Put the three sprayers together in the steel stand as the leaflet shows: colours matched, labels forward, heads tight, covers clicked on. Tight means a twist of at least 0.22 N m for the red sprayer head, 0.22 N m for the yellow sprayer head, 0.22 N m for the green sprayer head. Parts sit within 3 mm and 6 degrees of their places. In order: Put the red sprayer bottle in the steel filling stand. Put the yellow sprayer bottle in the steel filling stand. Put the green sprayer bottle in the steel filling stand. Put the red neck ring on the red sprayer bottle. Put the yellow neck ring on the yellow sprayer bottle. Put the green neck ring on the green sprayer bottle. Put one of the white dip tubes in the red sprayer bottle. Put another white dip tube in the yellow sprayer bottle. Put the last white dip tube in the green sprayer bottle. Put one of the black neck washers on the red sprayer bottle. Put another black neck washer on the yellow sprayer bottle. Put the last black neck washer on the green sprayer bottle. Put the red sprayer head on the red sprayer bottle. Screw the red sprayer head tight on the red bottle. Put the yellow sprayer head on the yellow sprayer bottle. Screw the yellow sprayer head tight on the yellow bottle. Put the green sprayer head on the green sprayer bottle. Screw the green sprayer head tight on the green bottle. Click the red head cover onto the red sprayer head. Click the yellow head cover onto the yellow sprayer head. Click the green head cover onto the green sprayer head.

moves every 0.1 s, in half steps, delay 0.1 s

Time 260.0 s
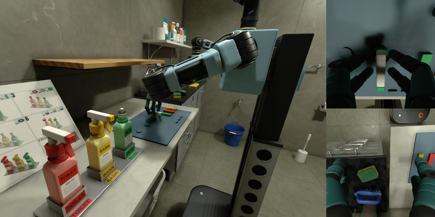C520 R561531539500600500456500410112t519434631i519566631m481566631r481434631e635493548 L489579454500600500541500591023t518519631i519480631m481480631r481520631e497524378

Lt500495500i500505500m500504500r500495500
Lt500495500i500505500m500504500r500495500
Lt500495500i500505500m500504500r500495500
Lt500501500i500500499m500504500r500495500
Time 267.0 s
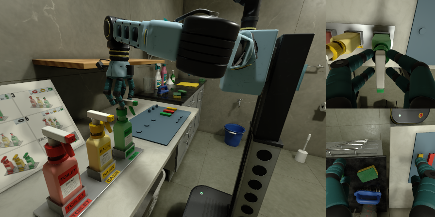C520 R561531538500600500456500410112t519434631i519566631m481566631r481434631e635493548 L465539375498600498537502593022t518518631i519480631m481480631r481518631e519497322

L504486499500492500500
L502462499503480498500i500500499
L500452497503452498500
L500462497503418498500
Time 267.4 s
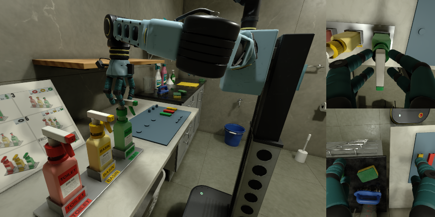C520 R561531538500600500456500410112t519434631i519566631m481566631r481434631e635493548 L465537375499600499534502594025t518520631i519479631m481480631r481520631e518497322

L502480499502390499500
L502494499502374499500
L502498499500370500500
L502500499500368500500e499496498
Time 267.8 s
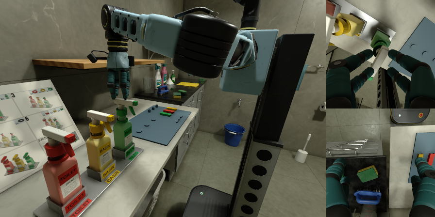C520 R561531538500600500456500410112t519434631i519566631m481566631r481434631e635493548 L465533375500600500482500598024t518520631i519480631m481480631r481520631e518496323

L503500500500366500500
L503500500500366500500
L504498499500366500500
L502498499500366500500
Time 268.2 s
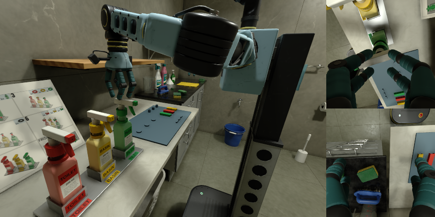C520 R561531538500600500456500410112t519434631i519566631m481566631r481434631e635493548 L465533375500600500420500560024t518520631i519480631m481480631r481520631e518496323

L502498499500366500500
L502500499500366500500
L502500499500366500500
L502500499500366500500
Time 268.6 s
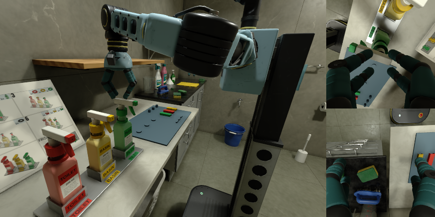C520 R561531538500600500456500410112t519434631i519566631m481566631r481434631e635493548 L465533375500600500401500489024t518520631i519480631m481480631r481520631e518496323

L502498499500368500500
L503498500500368500500
L503510500500392500500
L503532500500436500500
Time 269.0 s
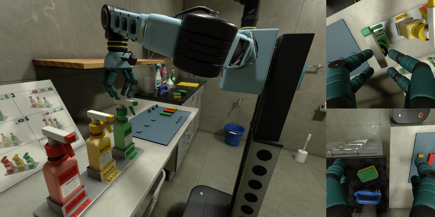C520 R561531538500600500456500410112t519434631i519566631m481566631r481434631e635493548 L465533375500600500435500424024t518520631i519480631m481480631r481520631e518496323

L502542499500502500500
L502532499500566500500
L503516498500610500500
L503504498500634500500
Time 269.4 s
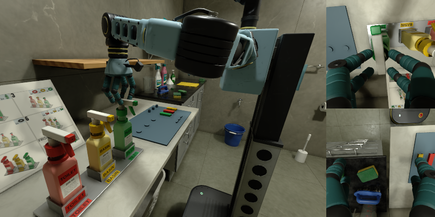C520 R561531538500600500456500410112t519434631i519566631m481566631r481434631e635493548 L465538375500600499446500416024t518520631i519480631m481480631r481520631e518497322

L503500498500644500500
L502500499500646500500i500501500r500499500
L502500499500646500500i500502500
L502500499500646500500i500502500
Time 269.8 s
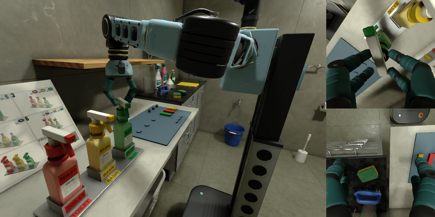C520 R561531539500600500456500410112t519434631i519566631m481566631r481434631e635493548 L465538375500600500403500477025t518520631i519479631m481480631r481521631e519497322

L502500499500646500500i500502500r500498500
L502500499500646500500i500502500
Re500500500 L502500499500646500500i500503500e502494499
L502500499500646500500
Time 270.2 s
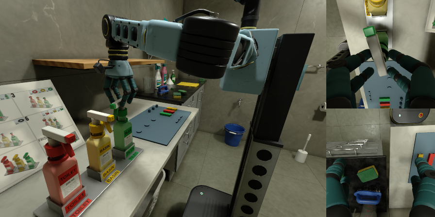C520 R561531538500600500456500410112t519434631i519566631m481566631r481434631e635493548 L465538375500600500416500555025t518520631i519479631m481480631r481520631e518497322

L502500499500646500500i500503500
L502500499500646500500
L502500499500646500500i500502500
L502500499500646500500r500498500
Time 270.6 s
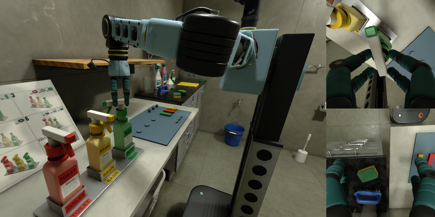C520 R561531538500600500456500410112t519434631i519566631m481566631r481434631e635493548 L465539375500600499483501599024t518520631i519480631m481480631r481520631e518496322

L502500499502622499500
L502500499502580499500
hold
hold
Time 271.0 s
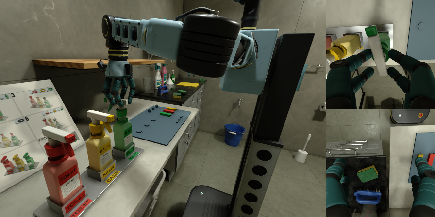C520 R561531538500600500456500410112t519434631i519566631m481566631r481434631e635493548 L465539375500600500551500586024t518520631i519480631m481480631r481520632e519496322

Lr500498499
hold
L503496500501498502500
L503478500501486502500
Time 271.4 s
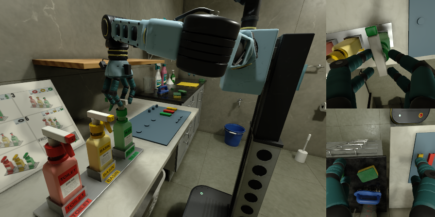C520 R561531538500600500456500410112t519434631i519566631m481566631r481434631e635493548 L465539375500600500556500583024t518520631i519480631m481480631r481520631e519496322

L503460500500468500500
L502460499500432500500
L502474499500398500500i500500499r500499500
L502490499500372500500r500501500
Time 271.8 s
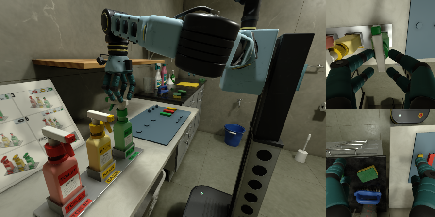C520 R561531538500600500456500410112t519434631i519566631m481566631r481434631e635493548 L465534375500600500542500591023t518520631i519481631m481480631r481519631e518496322

L502496499500362500500i500499500
L502498499500358500500i500499500
L503498500500358500500
L503500500500356500500
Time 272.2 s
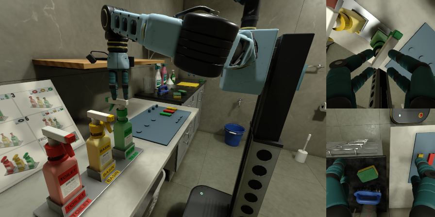C520 R561531538500600500456500410112t519434631i519566631m481566631r481434631e635493548 L465533375500600500470500595023t518520631i519481631m481480631r481520631e518496322

L503500500500356500500
L502500499500356500500
L502498499500358500500
L502498499500358500500
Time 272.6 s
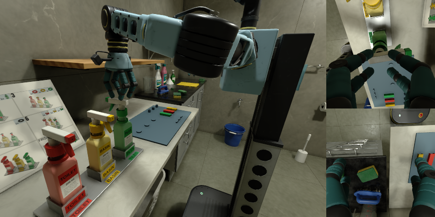C520 R561531538500600500456500410112t519434631i519566631m481566631r481434631e635493548 L465533375500600500410500544024t518520631i519480631m481480631r481520631e518496323

L503498500500358500500e497496500
L503500500500358500500
L503500500500358500500
L502500499502356499500
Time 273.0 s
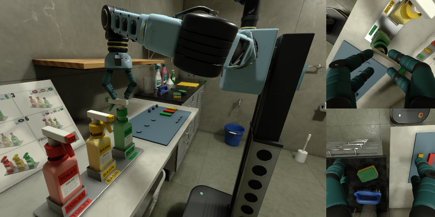C520 R561531538500600500456500410112t519434631i519566631m481566631r481434631e635493548 L465533375500600500406500467024t518520631i519480631m481480631r481520631e518496323

L502502499502364499500
L502520499500406500500
L503538498500462500500
L503538498500534500500
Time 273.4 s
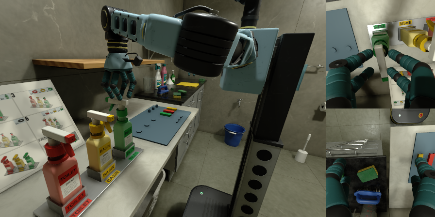C520 R561531538500600500456500410112t519434631i519566631m481566631r481434631e635493548 L465534375500600500453500412024t518520631i519480631m481480631r481520631e518496323

L503524498500590500500
L502508499500626500500
L503502500500642500500
L502500499500646500500
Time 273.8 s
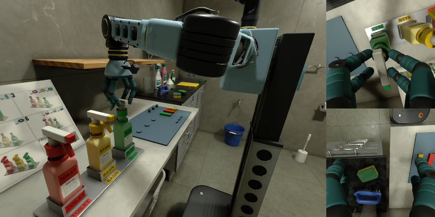C520 R561531538500600500456500410112t519434631i519566631m481566631r481434631e635493548 L465539375500600500427500432024t518520631i519480631m481480631r481520631e519496322

L502500499501646502500
L502500499501646502500
L502500499500646500500i500501500
L502500499500646500500
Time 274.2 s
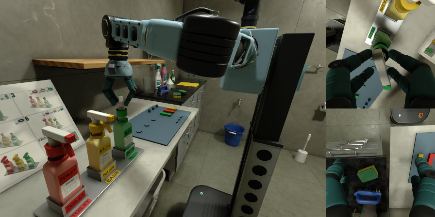C520 R561531539500600500456500410112t519434631i519566631m481566631r481434631e635493548 L465539375500600500400500507025t518520631i519479631m481480631r481521631e519496322

L502500499500646500500
L502500499501646502500i500502500
L502500499501646502500r500499500
L502500499500646500500
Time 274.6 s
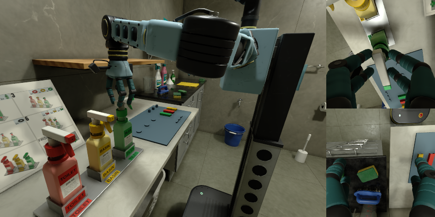C520 R561531539500600500456500410112t519434631i519566631m481566631r481434631e635493548 L465539375500600500437500578025t518520631i519479631m481480631r481521631e519497322

L502502499500646500500i500502500r500498501
L502502499500646500500
L502500499500640500500i500502500
L502500499501602502500r500498500
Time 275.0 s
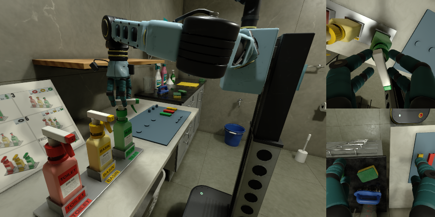C520 R561531538500600500456500410112t519434631i519566631m481566631r481434631e635493548 L465539375500600500514500599024t518520631i519480631m481480631r481520632e519497322

hold
Lr500498499
L503500500500506500500
hold
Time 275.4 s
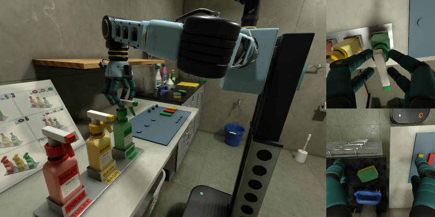C520 R561531538500600500456500410112t519434631i519566631m481566631r481434631e635493548 L465539375500600500555500584024t518520631i519480631m481480631r481520632e519497322

hold
L502476499500486500500i500501499r500499499
L502458499500468500500
L502458499500432500500
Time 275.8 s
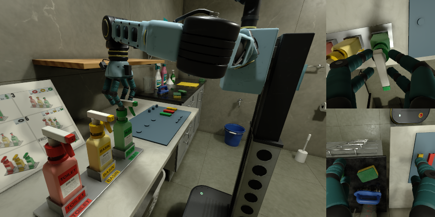C520 R561531538500600500456500410112t519434631i519566631m481566631r481434631e635493548 L465539375500600500554500584024t518520631i519480631m481480631r481520631e519497322

L502474499500398500500
L502490499500372500500i500499500r500501500
L503496500500362500500
L503498500500358500500
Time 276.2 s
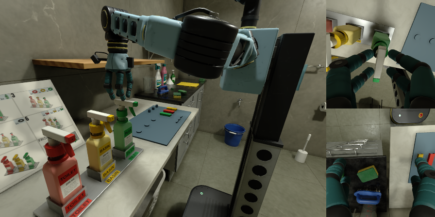C520 R561531539500600500456500410112t519434631i519566631m481566631r481434631e635493548 L465533375500600500509500600023t518520631i519481631m481480631r481519631e518497323

L503498500500358500500
L502500499500356500500
L502500499500356500500
L503500498500356500500
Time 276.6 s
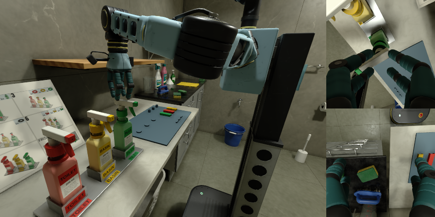C520 R561531538500600500456500410112t519434631i519566631m481566631r481434631e635493548 L465533375500600500435500576024t518520631i519480631m481480631r481520631e518497323

L503498498500358500500
L502498499500358500500
L503498500500358500500
L503500500500358500500
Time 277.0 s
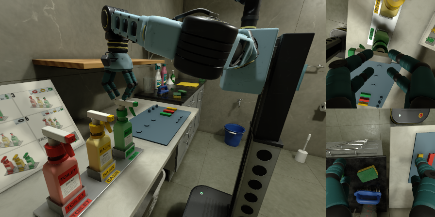C520 R561531538500600500456500410112t519434631i519566631m481566631r481434631e635493548 L465533375500600500400500506024t518520631i519480631m481480631r481520631e518497323

L503500500500356500500
L502500499500356500500
L502502499502364499500
L502522499502408499500
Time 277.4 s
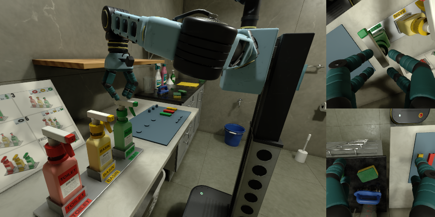C520 R561531538500600500456500410112t519434631i519566631m481566631r481434631e635493548 L465533375500600500426499432024t518520631i519480631m481480631r481520631e518497323

L502540499500464500500
L502538499500534500500
L502522499500590500500
L502508499500626500500
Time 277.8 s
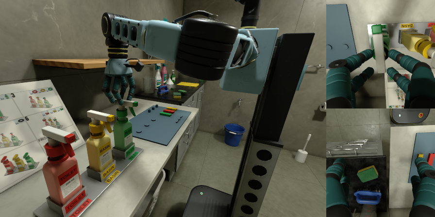C520 R561531538500600500456500410112t519434631i519566631m481566631r481434631e635493548 L465538375500600500452500412024t518520631i519480631m481480631r481520631e518498322

L504502499500640500500
L504502499500644500500
L502500499500646500500
L502500499501646502500
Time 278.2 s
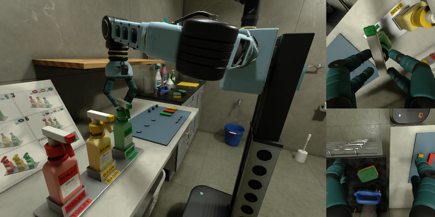C520 R561531539500600500456500410112t519434631i519566631m481566631r481434631e635493548 L465539375500600500406500466025t518520631i519479631m481480631r481521631e518498322

L502500499501646502500
L502500499500646500500i500502500
L502500499500646500500e499496498
L502500499500646500500
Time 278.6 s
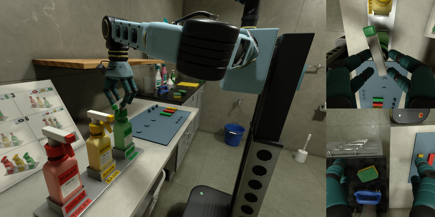C520 R561531538500600500456500410112t519434631i519566631m481566631r481434631e635493548 L465539375500600500411500546025t518520631i519479631m481480631r481521631e519498322

L502500499501646502500i500502500r500499500
L502500499500646500500
L502500499501646502500
L502500499500648500500i500502500r500498500
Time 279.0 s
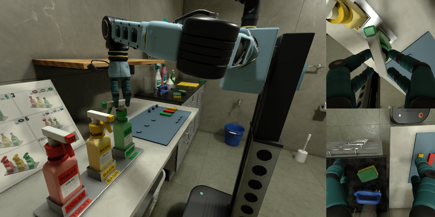C520 R561531539500600500456500410112t519434631i519566631m481566631r481434631e635493548 L465539375500600500473500596025t518520631i519479631m481480631r481521631e519497322

L502500499500640500500
L502500499500602500500
Lr500498500
hold
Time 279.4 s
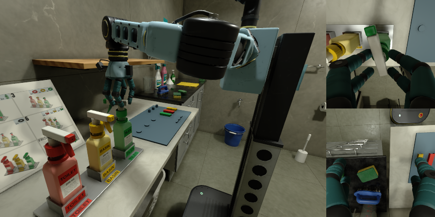C520 R561531538500600500456500410112t519434631i519566631m481566631r481434631e635493548 L465539375500600500547500588024t518520631i519480631m481480631r481521631e518497322

hold
Lr500498500
hold
L502488499500494500500
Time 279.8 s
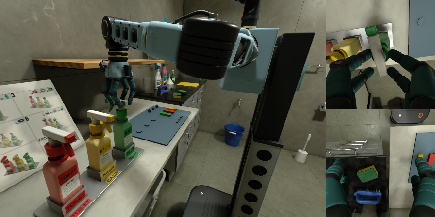C520 R561531538500600500456500410112t519434631i519566631m481566631r481434631e635493548 L465539375500600500555500583024t518520631i519480631m481480631r481520631e519497322

L502466499500480500500
L503458500500452500500
L503466500500414500500
L504482499500384500500i500500499r500500499
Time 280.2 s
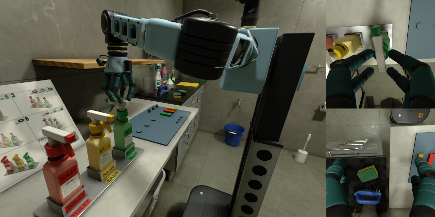C520 R561531538500600500456500410112t519434631i519566631m481566631r481434631e635493548 L465535375500600500542500591023t518520631i519481631m481480631r481519631e518497322

L502494499500366500500i500499500r500501500
L502498499500360500500
L502500499500358500500r500501500
L503500500500358500500
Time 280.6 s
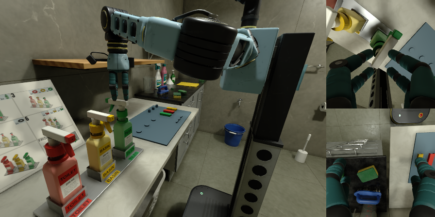C520 R561531538500600500456500410112t519434631i519566631m481566631r481434631e635493548 L465534375500600500470500595024t518520631i519480631m481480631r481519631e518497323

L503500500500356500500
L502498499500356500500
L502498499500356500500
L503498498500358500500
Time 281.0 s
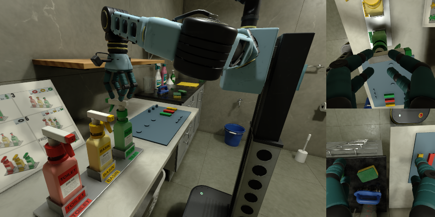C520 R561531538500600500456500410112t519434631i519566631m481566631r481434631e635493548 L465534375500600500410500545024t518520631i519480631m481480631r481520631e518497323

L504500499500358500500e497496500
L502500499500358500500
L502500499500356500500
L502500499500356500500
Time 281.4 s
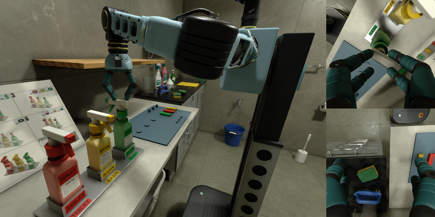C520 R561531538500600500456500410112t519434631i519566631m481566631r481434631e635493548 L465534375500600500406500467024t518520631i519480631m481480631r481520631e518497322

L503498500500356500500
L503510500502384499500
L502532499502434499500
L502540499500500500500
